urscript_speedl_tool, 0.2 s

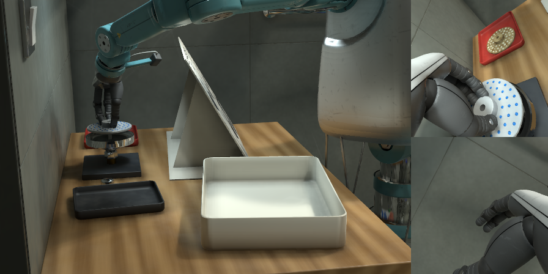R 369 415 1939, -36 84 41, -21 -50 84, 70, tips 15 4 125, 21 89 125, 4 90 125. L -223 347 1449, 0 100 0, 49 0 -87, 26, tips 15 -27 124, 22 -68 125, 4 -69 125. Base. Camera 465, -1 26 97, 100 2 0

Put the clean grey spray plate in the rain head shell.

speedl(in_tool([0.000, 0.000, 0.000, 0.00, 0.00, 0.00]), a=5) # right
rq_move(70) # right
set_thumb([0.000, 0.000, 0.000]) # right
set_index([0.000, 0.000, 0.000]) # right
set_middle([0.000, 0.000, 0.000]) # right
speedl(in_tool([0.001, 0.000, 0.027, 0.00, 0.00, 0.00]), a=5) # left
rq_move(225) # left
set_thumb([0.005, 0.004, 0.000]) # left
set_index([0.000, 0.000, 0.000]) # left
set_middle([0.000, 0.000, 0.000]) # left
set_base([0.000, 0.000, 0.00])
